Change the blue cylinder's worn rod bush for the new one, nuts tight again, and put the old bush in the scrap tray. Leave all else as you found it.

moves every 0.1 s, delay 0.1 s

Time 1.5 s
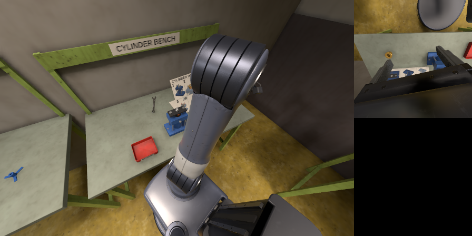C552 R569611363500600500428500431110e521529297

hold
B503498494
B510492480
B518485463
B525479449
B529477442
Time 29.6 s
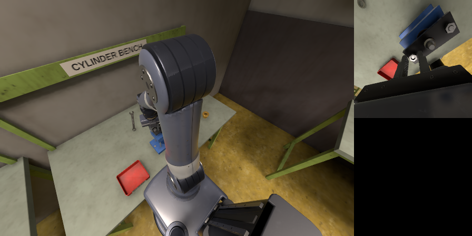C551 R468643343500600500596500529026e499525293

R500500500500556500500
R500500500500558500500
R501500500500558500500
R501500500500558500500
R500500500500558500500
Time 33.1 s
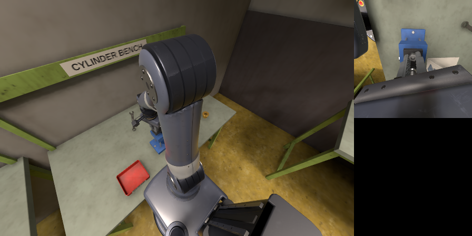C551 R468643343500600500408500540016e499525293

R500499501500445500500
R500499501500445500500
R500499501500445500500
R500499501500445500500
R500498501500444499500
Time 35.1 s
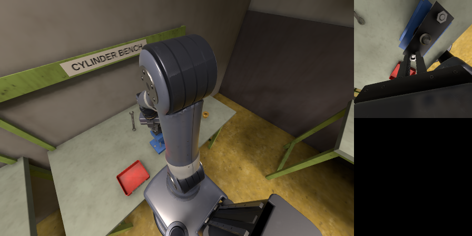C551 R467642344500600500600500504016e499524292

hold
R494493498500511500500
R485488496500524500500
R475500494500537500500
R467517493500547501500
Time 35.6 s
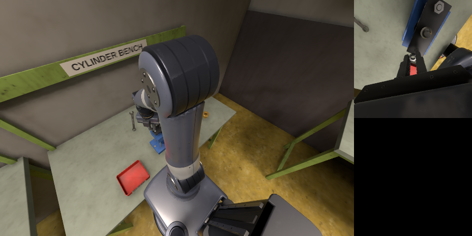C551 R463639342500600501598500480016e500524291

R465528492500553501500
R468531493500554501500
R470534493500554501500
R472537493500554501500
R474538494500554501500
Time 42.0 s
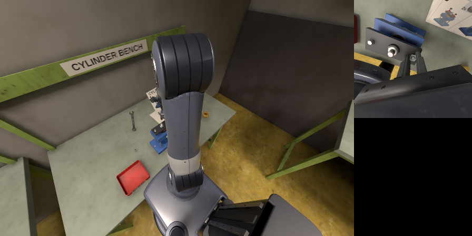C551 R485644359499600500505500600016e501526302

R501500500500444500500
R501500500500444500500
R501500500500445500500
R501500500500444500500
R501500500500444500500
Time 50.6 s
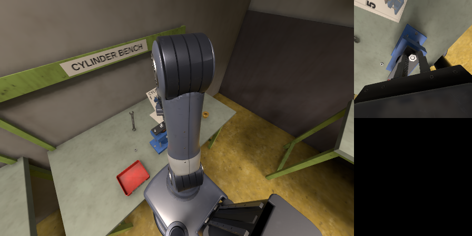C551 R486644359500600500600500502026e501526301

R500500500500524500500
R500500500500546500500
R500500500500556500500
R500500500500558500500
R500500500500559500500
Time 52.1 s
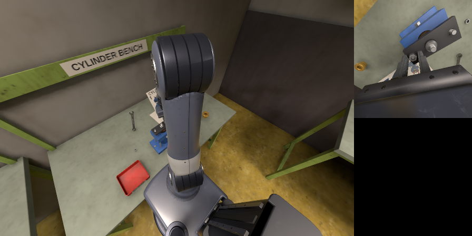C551 R485644359500600500404500471026e501526301

R500500500500557501500
R500500500500558501500
R500500500500559500500
R500500500500558500500
R500500500500558500500
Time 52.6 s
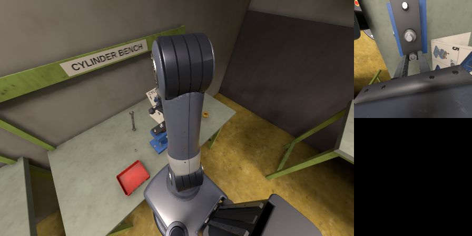C551 R486644359500600500422500563026e501526301

R501499500500557500500
R500499500500558500500
R500500499500558500500
R500500499500553500474
R501500500500534500500
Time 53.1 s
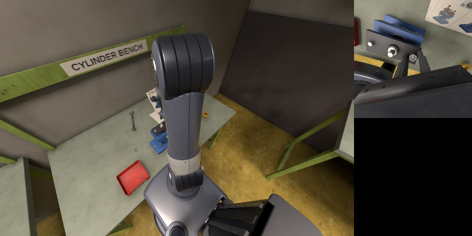C551 R485644359500600500530500595025e501526301

hold
hold
hold
hold
R500500500500476500500
R500500500500451500500
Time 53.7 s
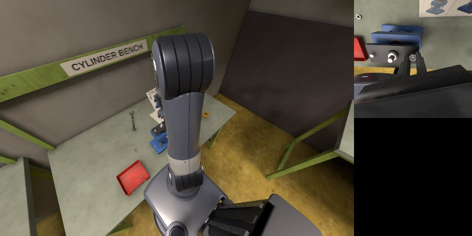C551 R486644359500600500544500590016e502526301

R500500500500442500500
R500500500500442500500
R500500500500441500500
R500500500500442500500
R500500500500442500500
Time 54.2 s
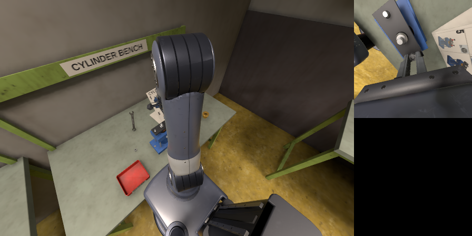C551 R485644359500600500441500581016e501526301

R500500500500441500500
R500500500500441500500
R501500500500441500500
R501500500500442500500
R501500500500442500500
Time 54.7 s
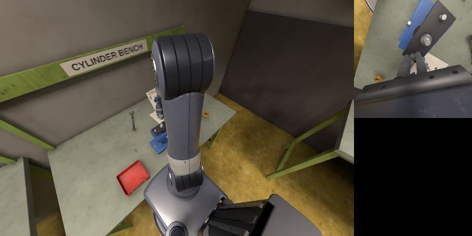C551 R485644359500600500401500485016e501526301

R501500500500441500500
R501500500500442500500
R501500500500442500500
R501500500500441500500
R501500500500441500500
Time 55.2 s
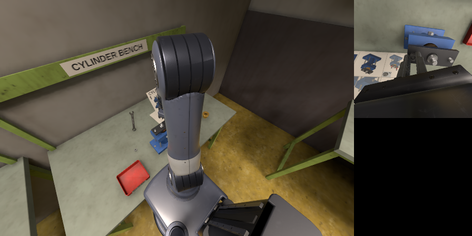C551 R485644359500600500469500405016e502526301

R501500500500442499500
R501500500500442499500
R501500500500442500500
R501500500500442500500
R501500500500443500500
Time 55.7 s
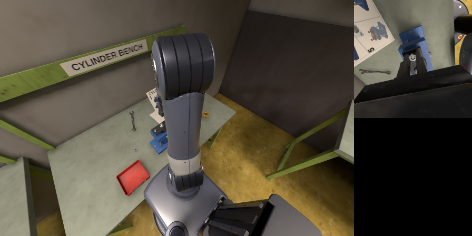C551 R485644359500600500571500429016e502526301

R501500500500448500500
R501500500500457500500
R501500500500471500500
R501500500500484500510
R501500500500493500500
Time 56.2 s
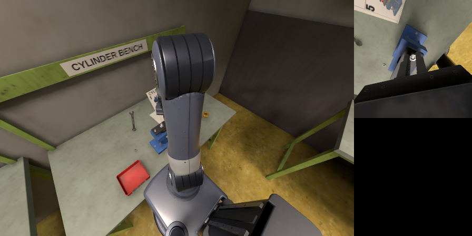C551 R486644359500600500600500499016e502526301

hold
hold
R500500500500504500500
R500500500500525500500
R500499500500546500500
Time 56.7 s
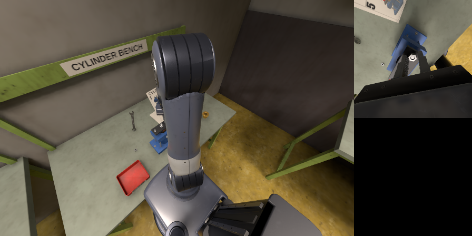C551 R486644359500600500600500495026e502526301

R500499500500556500500
R500500500500558500500
R500500500500558499500
R500500500500558499500
R500500500500558500500
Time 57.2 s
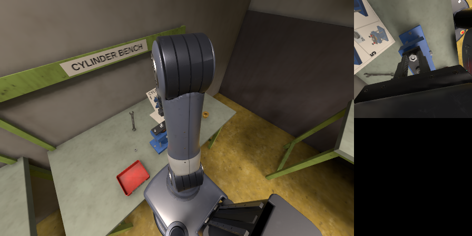C551 R486644359500600500545500411026e501526301

R501500500500557500500
R501500500500558500500
R500499500500558500500
R500499499500558500500
R500500499500558500500
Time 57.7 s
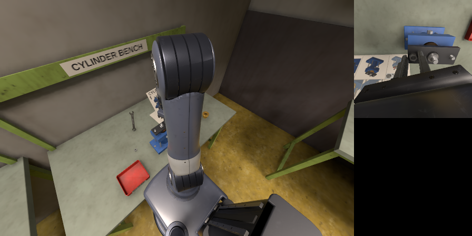C551 R486643359500600500442500419026e501526301

R500500500500558500500
R500500500500558500500
R500500500500557500500
R500500500500558500500
R500500500501559500500
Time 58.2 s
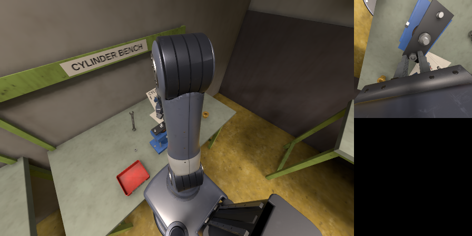C551 R485644359500600500400500502026e501526301

R501500500501557500500
R501499500500558500500
R500499500500558500500
R500500500500558500500
R500500499500558500500
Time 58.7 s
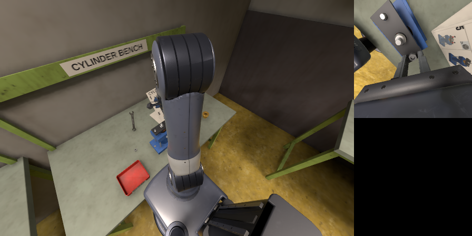C551 R485644359500600500466500594026e501526301

R500500500500558500500
R500500500501553500474
R501500500501533500500
R501499499500512500500
hold
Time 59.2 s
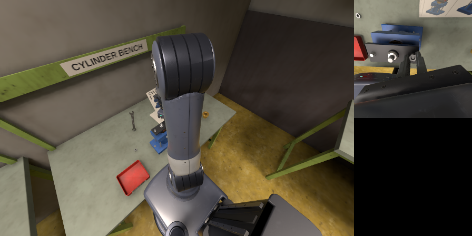C551 R486644359500600500548500588016e501526301

hold
hold
R501499500500476500500
R501499500500451500500
R500499500500442500500
R500499500500442500500
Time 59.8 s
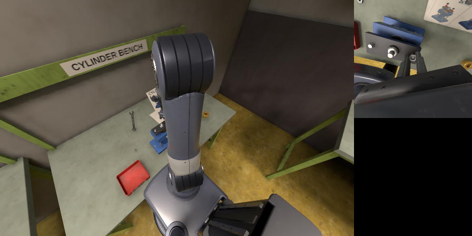C551 R486644359500600500514500599016e502526301

R501499500500442500500
R501499500500441500500
R501499500500442500500
R501499500500442500500
R501499500500442500500
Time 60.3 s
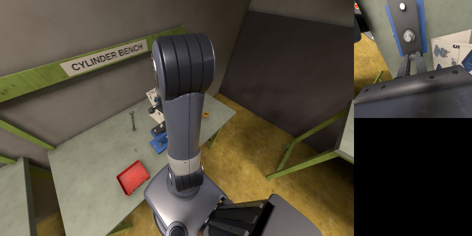C551 R486644359500600500425500566016e502526301

R501499500500442500500
R501499500500441500500
R501499500500441499500
R501499500500442499500
R501499500500441500500
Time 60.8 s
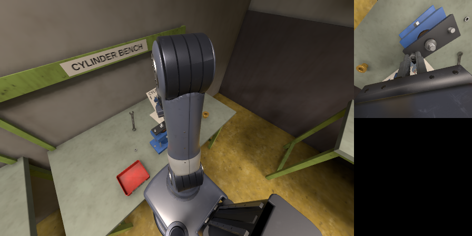C551 R486644359500600500411500453016e502526301

R501499500500441500500
R501499500500442500500
R501499500500442500500
R501499500500442500500
R501499500500442500500
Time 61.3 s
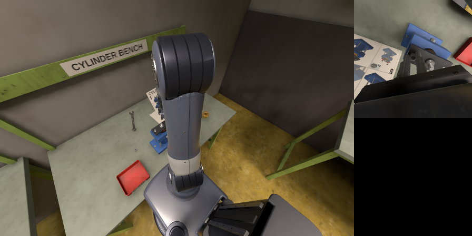C551 R486643359500600500501500400016e502526301

R501499500501442500500
R501499500501441500500
R501499500500442500500
R501499500500448500500
R501499500500457500500
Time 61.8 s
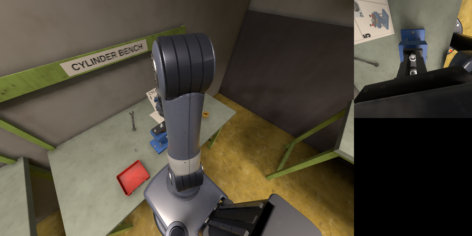C551 R486643359500600500590500456016e502526301

R501499500500471500500
R501499500500485500510
R501499500500494500500
hold
hold
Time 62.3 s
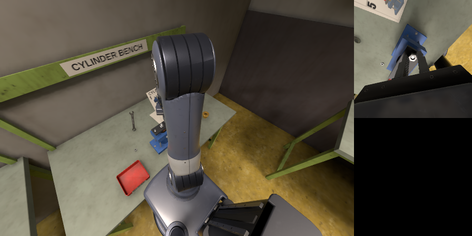C551 R486643359500600500600500502026e502526301

R500500500500504500500
R500500500500524500500
R500500500500546500500
R500500499500556500500
R500500499500557500500
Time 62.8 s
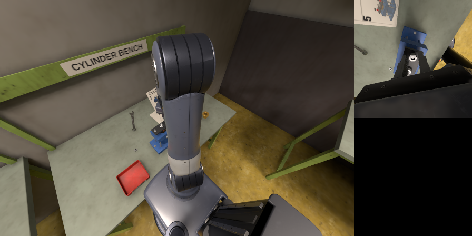C551 R486643359500600500594500467026e502526301

R500500500500558500500
R500500500500559500500
R500499500500559500500
R500499500500557500500
R501500500500557500500
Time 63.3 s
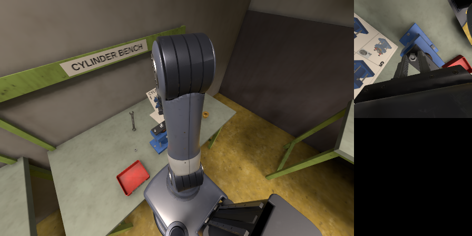C551 R485643359500600500514500401026e502526301

R501500500500557500500
R500500500500558500500
R500500500500558500500
R500500500500558500500
R500499500500558500500
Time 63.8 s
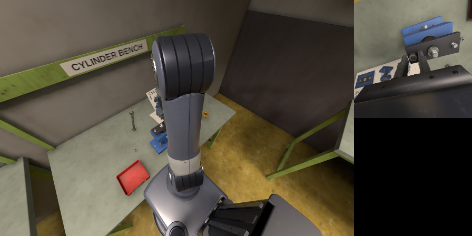C551 R486643359500600500419500441026e502526301

R500499500500558500500
R501500500500558500500
R501500500500557501500
R500500500500558501500
R500500499500559500500
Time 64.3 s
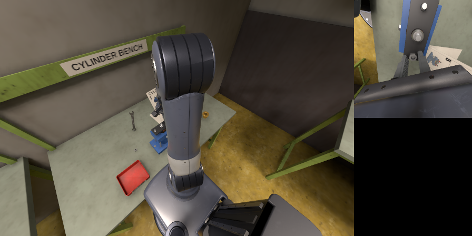C551 R486643360500600500410500544026e502526301

R500500499500558500500
R500499500500558500500
R500499500500558500500
R500500500500557500500
R501500500500554500474
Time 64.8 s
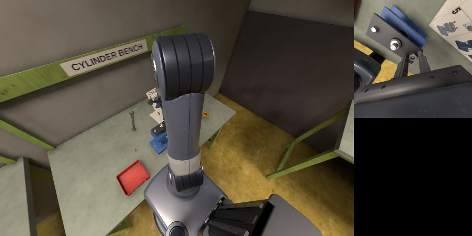C551 R485643359500600500498500600026e502526301

R501500500500534500500
hold
hold
R500500500500496500500
R500500500500477500500
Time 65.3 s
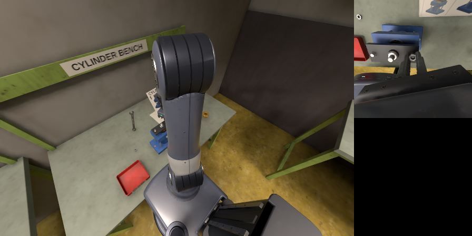C551 R486643359500600500548500588016e502526301

R500499500500455500500
R500499500500445500500
R500499500500444500500
R500499500500444500500
R500499500500444500500
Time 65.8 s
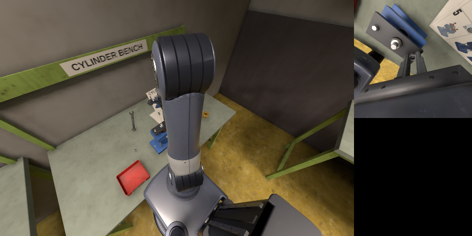C551 R486643359500600500474500597016e502526301

R500499500500443500500
R500499500500443500500
R500498499500444500500
R500498499500444500500
R500498499500444500500
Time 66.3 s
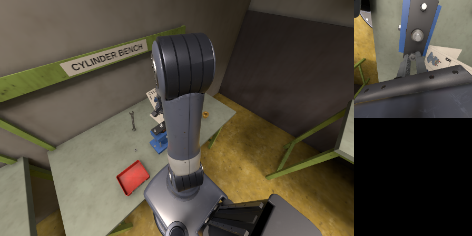C551 R485643359500600500403500524016e502526301

R501498499500444500500
R501498499499443500500
R501498499499444500500
R501497499500444500500
R501497500500444500500
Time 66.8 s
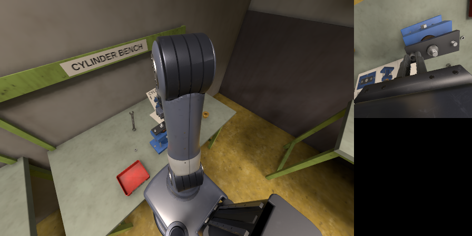C551 R485643359500600500431500427016e502526300

R501497500500444500500
R501497500500445500500
R501497500500450500500
R501497500500457500500
R501497500500470500500
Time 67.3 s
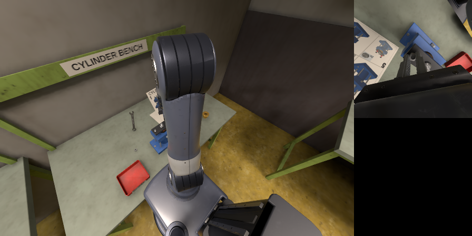C551 R485643359500600500526500403016e502526300

R501500500500484500500
hold
R500500499
hold
hold
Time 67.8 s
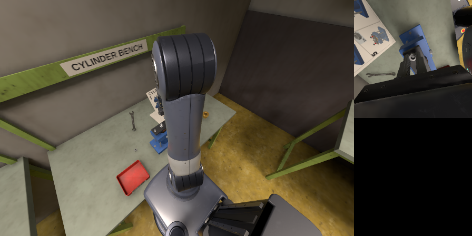C551 R486642359500600500553500415016e502526300

R508493501500499500500
R517488502
R529502503500499500500
R537522505500498499500
R542537506500498499500
R542544506500498499500
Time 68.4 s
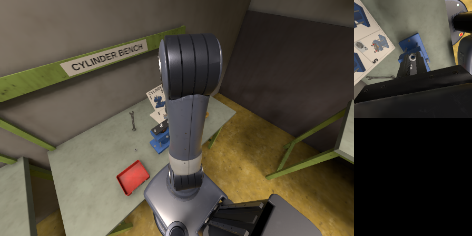C551 R497644361499600500555500417016e505526302

R539549505500498500500
R536551505501498500500
R530548504501498499500
R525544503501498499500
R520540503501498499500
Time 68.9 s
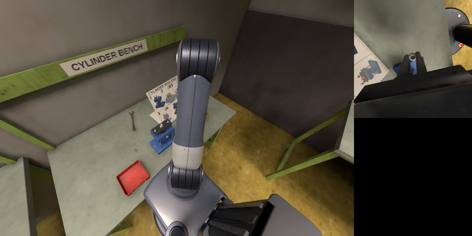C551 R517670363499600500558500419016e513536325

R516536502500498500500
R511530501
R508525501
R504520500501499499500
R501515500
